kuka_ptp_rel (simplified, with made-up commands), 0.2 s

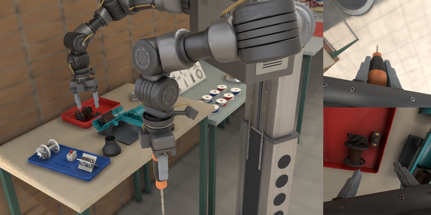R joints 80 59 -112 80 -59 7 55, 473 -499 98, -4 12 -99, -83 54 9, 73. L joints 109 45 -119 115 -70 7 147, 470 319 273, -1 -1 -100, 19 98 -1, 29. Torso joints 885. Base. Camera 739 986 791, -35 -83 -44, -91 40 -4

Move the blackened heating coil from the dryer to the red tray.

R: PTP_REL {A1 3.52, A2 0.24, A3 -3.87, A4 6.57, A5 1.40, A6 3.13, A7 -14.11}
L: PTP_REL {A1 -0.09, A2 -0.01, A3 -0.02, A4 0.03, A5 0.05, A6 -0.11, A7 0.04}
L: GRIP(0.2)
SET_torso({t1 0.8})
